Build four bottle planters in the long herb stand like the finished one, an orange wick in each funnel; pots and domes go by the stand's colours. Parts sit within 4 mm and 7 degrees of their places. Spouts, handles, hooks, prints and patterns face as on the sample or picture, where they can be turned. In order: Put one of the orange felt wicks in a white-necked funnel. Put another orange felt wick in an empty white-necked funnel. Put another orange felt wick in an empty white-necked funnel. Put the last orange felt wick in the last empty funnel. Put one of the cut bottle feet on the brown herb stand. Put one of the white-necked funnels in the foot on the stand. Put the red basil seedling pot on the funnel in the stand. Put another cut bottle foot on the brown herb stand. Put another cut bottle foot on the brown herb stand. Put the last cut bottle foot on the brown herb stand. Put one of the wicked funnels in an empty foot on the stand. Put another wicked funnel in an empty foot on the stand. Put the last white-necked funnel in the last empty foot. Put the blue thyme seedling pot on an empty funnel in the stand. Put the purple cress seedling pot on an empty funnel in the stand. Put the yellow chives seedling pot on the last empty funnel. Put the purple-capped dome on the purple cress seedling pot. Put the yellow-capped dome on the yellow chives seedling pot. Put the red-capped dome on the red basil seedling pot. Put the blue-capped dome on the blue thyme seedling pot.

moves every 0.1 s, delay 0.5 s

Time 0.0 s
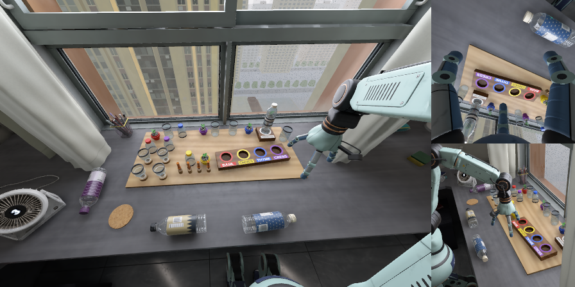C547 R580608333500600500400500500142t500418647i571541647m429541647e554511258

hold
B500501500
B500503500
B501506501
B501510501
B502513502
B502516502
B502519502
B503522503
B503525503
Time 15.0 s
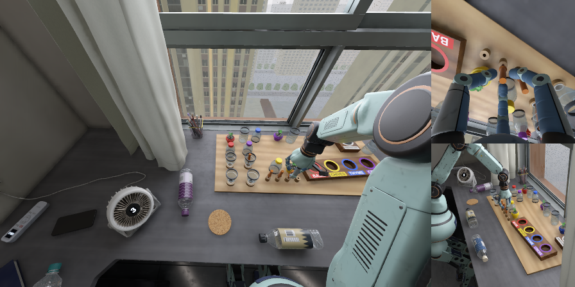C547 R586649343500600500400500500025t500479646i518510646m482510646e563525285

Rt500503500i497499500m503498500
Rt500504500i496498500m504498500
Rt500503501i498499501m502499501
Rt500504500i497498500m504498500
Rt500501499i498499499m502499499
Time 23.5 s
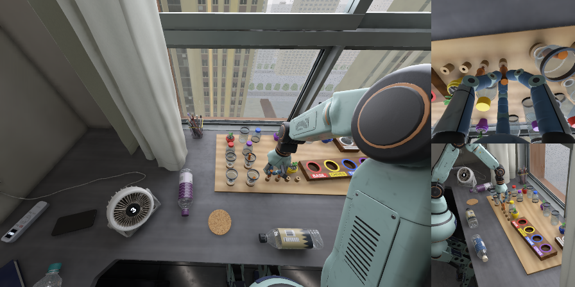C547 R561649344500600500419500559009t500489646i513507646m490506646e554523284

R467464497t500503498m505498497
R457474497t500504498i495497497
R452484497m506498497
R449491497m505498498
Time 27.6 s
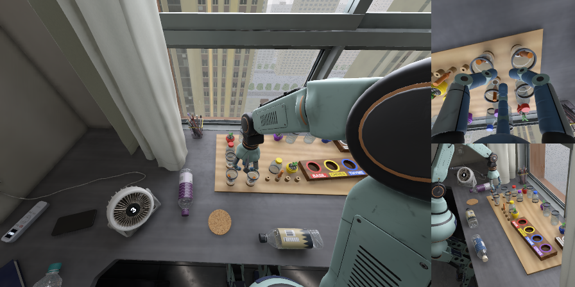C547 R529635341500600500427500569025t500480646i518510646m482510647e544517274

R544509502500511499500
R537511502500510499500
R526512502500507499500
R515510501500504499500
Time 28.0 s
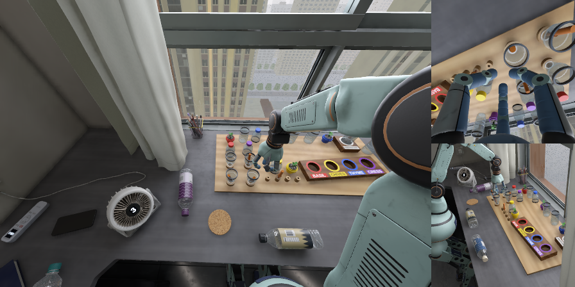C547 R551635342499600500442499581025t500480646i518510646m482510647e550517275

R506506500
R502502500
R500500500500500500500
hold
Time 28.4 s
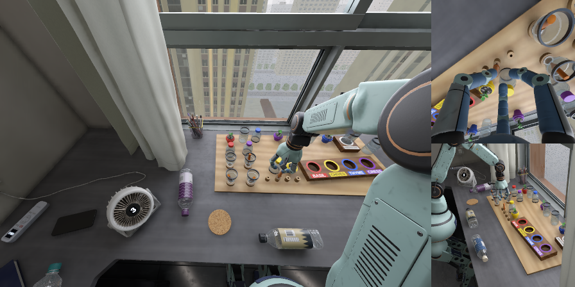C547 R570639343500600500456500590025t500480646i518510646m482510647e556520278

R500501500
R500507500
R500514501
R500517501
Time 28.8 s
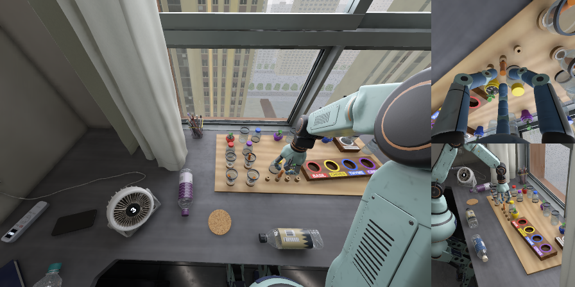C547 R574642344500600500460500591025t500480646i518510646m482510647e558521280

R500516500
R500510500
hold
hold
hold
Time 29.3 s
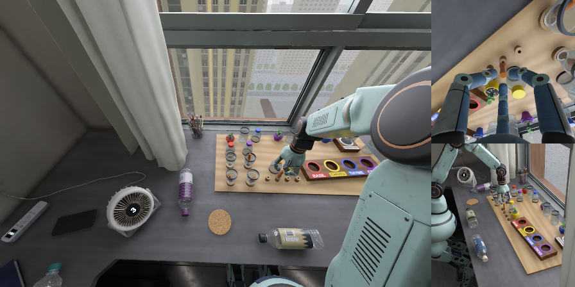C547 R574645344500600500460500591025t500480646i518510646m482510647e558522282

Rt500505500i496498500m505497500
hold
Rt500505500i496498500m505497500
Rt500505500i496498500m505497500
Rt500505500i496498500
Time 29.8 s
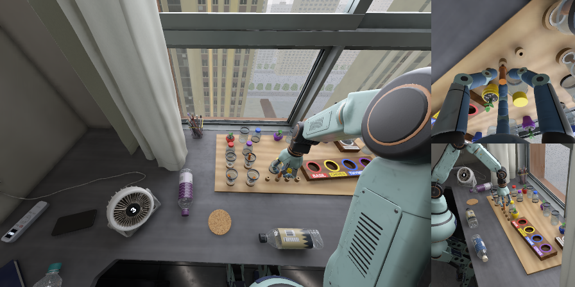C547 R574649344500600500460500591025t500480646i518510646m482510647e559524285

Rt500502500i498499500m501499499
Rt500503499i496497498m505497497
Rt500503498i495497497m507496496
R500496500t500505498i494496497
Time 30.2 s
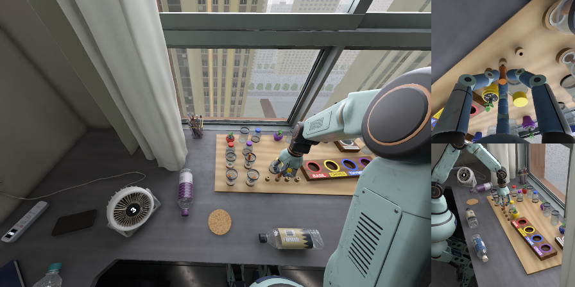C547 R574649344500600500460500591015t500485646i514508647m487508647e559524285

R500490500i494497497
R499481500
R497472501
R490466504
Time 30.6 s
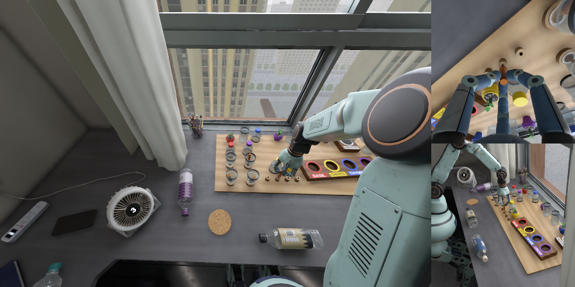C547 R574649344500600500460500591010t500487647i512507647m489506647e559524285

R478464507
R467466511
R460472515
R456479517
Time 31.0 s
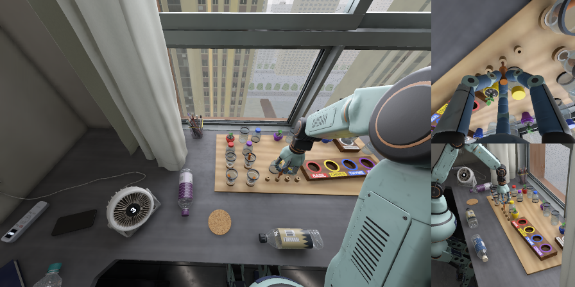C547 R574643344500600500460500591009t500488647i512507646m490506646e558522282

R454485517
R452487517
R452489517
R452491517
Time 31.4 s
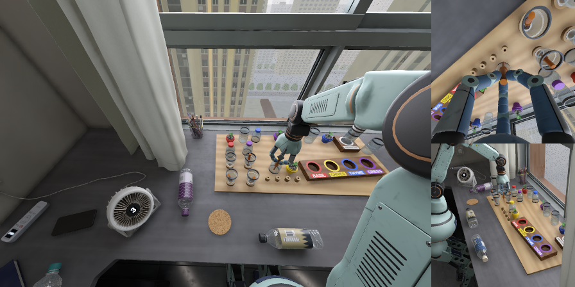C547 R563628348500600500460500591009t500488647i512507646m490506646e554518276

R451493518m505496498
R454498517
R458504515
R468509512
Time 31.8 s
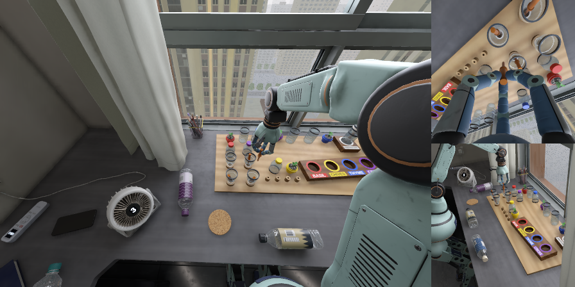C547 R545622354501600500460500591009t500488647i512507646m490506646e548519277

R481511507
R491509503
R497505501
hold
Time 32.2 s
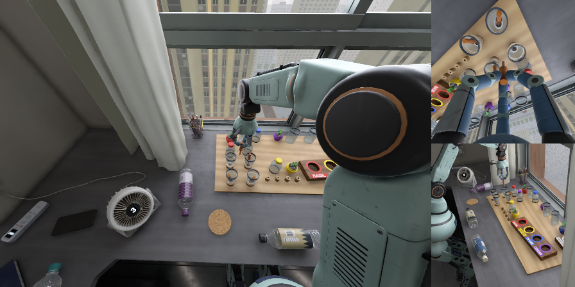C547 R522619362501600500460501591009t500488647i512507646m490506647e542523283

R500500500
hold
R500503500
R501509501
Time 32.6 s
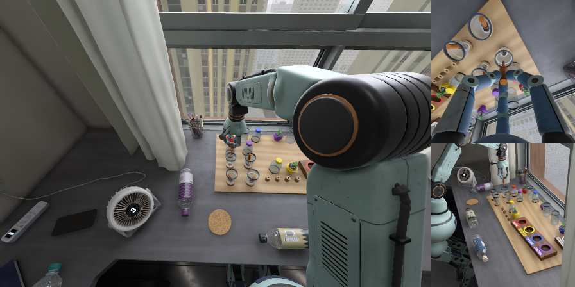C547 R514623364500600500460501591009t500488647i512507646m490506647e538527287

R501519501
R500530501
R500536501
R500537501
R500531500
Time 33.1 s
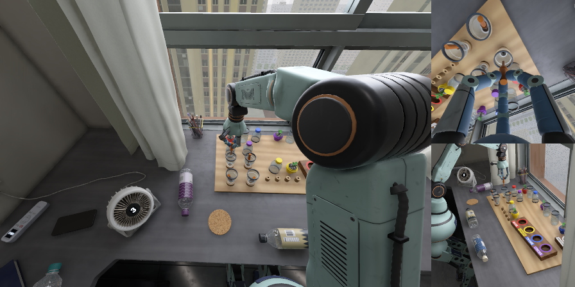C547 R514624364500600500460500591009t500488647i512507646m490506647e538527288

R500523500
R500513500
hold
hold
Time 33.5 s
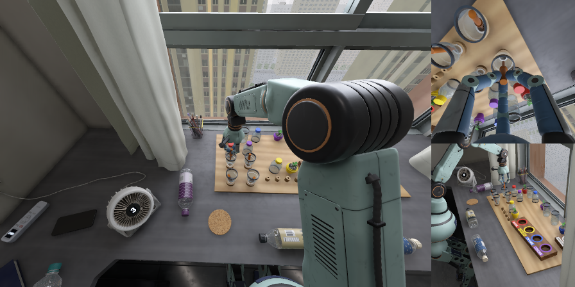C547 R514637365500600500460501591009t500488647i512507646m490506647e537530292

hold
R500501500t500502499i497499499m502498499
Rt500501500i499500500m501500500
R500498500t500498500i502501500m498501500
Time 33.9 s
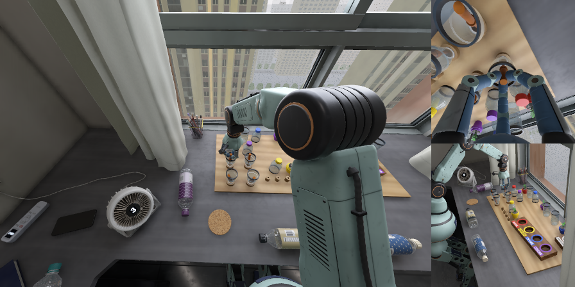C547 R514646365500600500460500591009t500488647i512507646m490506647e536534296

R500494499t500496500i504502500m496502500
R500490499t500492499i507504499m492504499
R500487500t500493500i505503500
R500488501t500496500m496503500
R500491500m499501500
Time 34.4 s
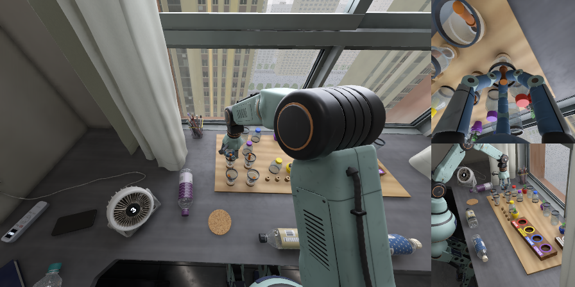C547 R514646365500600500460500591010t500488647i512507647m489506647e535534296

R500496500
hold
hold
R500493501t500488500i510506500m490506500
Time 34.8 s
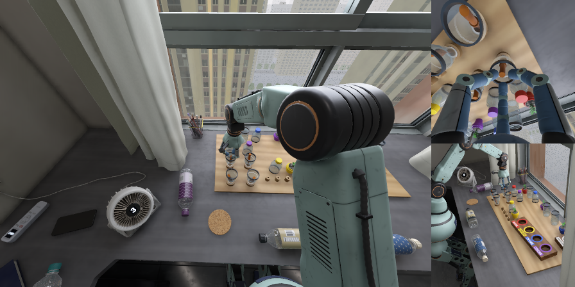C547 R514642365500600500460500591023t500481646i517510646m483509646e536533294

R501485503t500477500i520512500m480512500
R506479512501502500500t500479500m481511500
R512479523502505501500i512507500
R519485535503507501500
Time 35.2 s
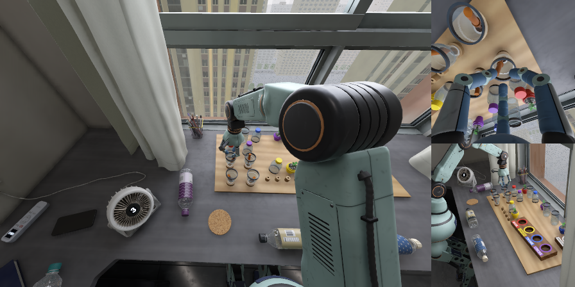C547 R514640365500600500460500591025t500479647i518510646m482510647e536532293

R523493543504508501500
R524499548504509500500
R524503548505509500500
R524506548505509501500
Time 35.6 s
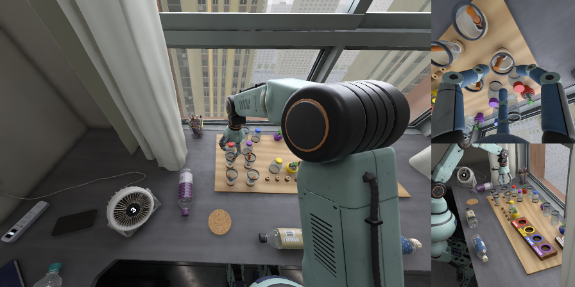C547 R515634367500600500461500592061t500460647i533519647m467519647e537531293

R523507546505509501500
R521510542504508501500
R518513537504507500500
R513514526503505500500
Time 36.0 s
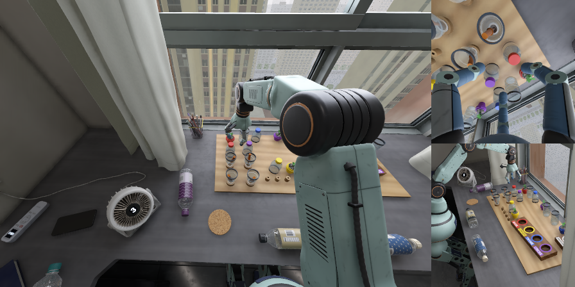C547 R524630385499600505472495596071t500456647i537522647m462522647e540539301

R508512516502503500500
R504507507
R501502502501501500500
hold
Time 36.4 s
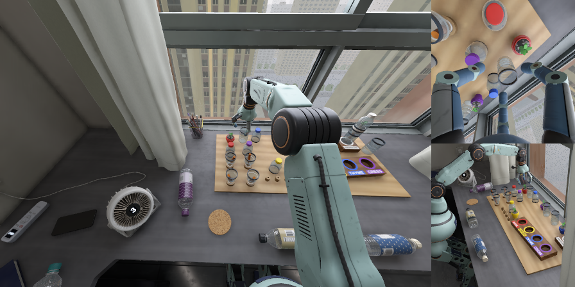C547 R533633405498599511484489598071t500456647i537522647m462522647e543556313

hold
R499506501
R499513501
R500520501
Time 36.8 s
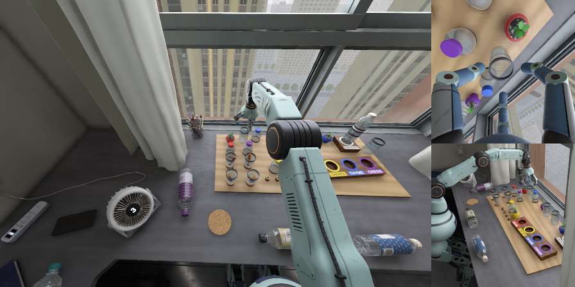C547 R537638412499599513489487599071t500456647i537522647m462522647e545567318

R500524501
R500521500
R500515500
R500508500
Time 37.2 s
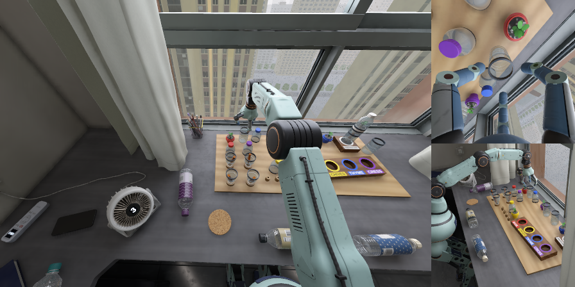C547 R537639413499599514490486599071t500456647i537522647m462522647e544567318

hold
hold
hold
Rt500512500i490494500m510494500
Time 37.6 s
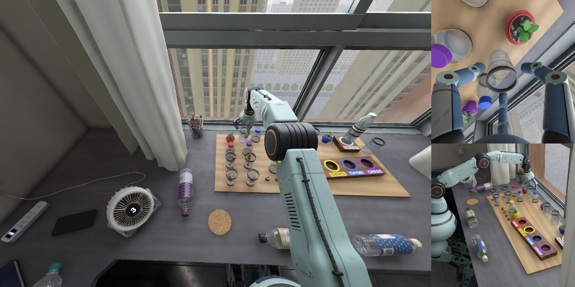C547 R537648413499599514490486599071t500456647i537522647m462522647e544570319

hold
Rt500508500i494496500m507496500
Rt500504499i494497499m506497499
Rt500504498i494497498m506496498
Rt500506498i493496498m507496498
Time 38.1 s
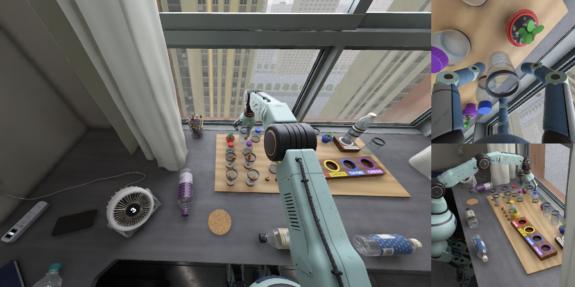C547 R537650413499599514490486599071t500456647i537522647m462522647e544571319

R500496500
R500488500
R502476499
R504463497
R509455494
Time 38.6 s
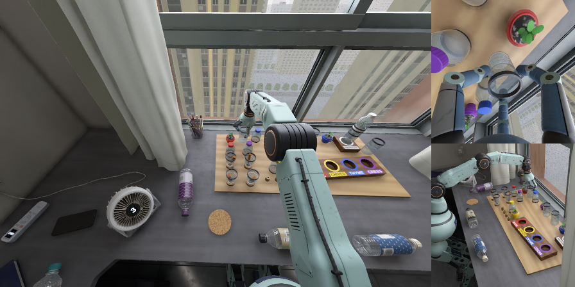C547 R537650413499599514490486599052t500467647i529517647m470518647e544571319

R515452490
R524458484
R534468477
R542482473
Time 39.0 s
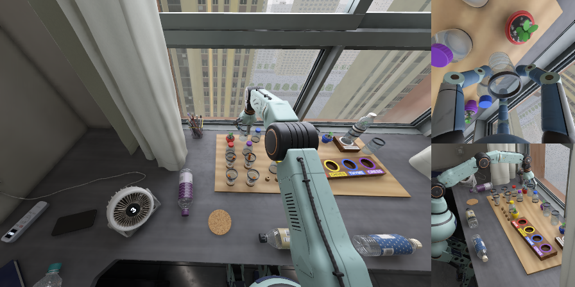C547 R537646413499599514490486599051t500467646i529517646m470517646e544568318

R545495471
R547503470
R546507471
R547509470
